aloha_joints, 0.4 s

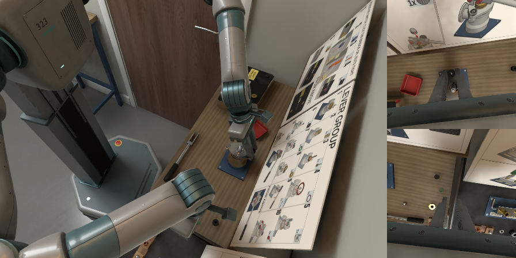R joints 77 52 -86 100 -99 85 -120, 609 -328 166, 0 0 -100, -20 -98 0, 24. L joints 93 7 -119 80 76 -52 71, 732 -27 135, 36 -8 -93, -20 -98 0, 21. Torso joints 847. Base. Camera 661 -497 903, -16 54 -83, 96 29 0
[1.628, 0.123, -2.086, 1.394, 1.318, -0.914, 1.243, 0.16, 1.346, 0.901, -1.497, 1.738, -1.728, 1.488, -2.098, 0.19, 0.847, 0.000, 0.000, 0.000]

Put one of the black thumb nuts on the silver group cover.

[1.613, 0.118, -2.089, 1.378, 1.310, -0.908, 1.240, 0.09, 1.346, 0.901, -1.497, 1.737, -1.728, 1.488, -2.098, 0.19, 0.847, 0.000, 0.000, 0.000]
